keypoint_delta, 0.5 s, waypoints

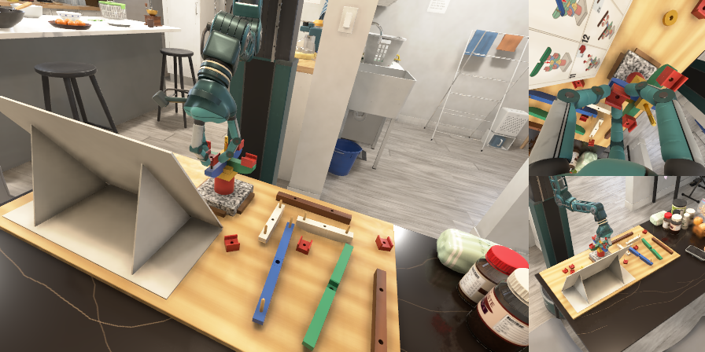R -82 280 498, 2 100 1, 37 -2 93, 26, tips 0 -19 151, 19 11 151, -19 11 151. Base. Camera 444, 6 54 84, 99 -12 0

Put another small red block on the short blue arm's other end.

R499512496508501522496499494t500506497i483494492m518494491 B500500500
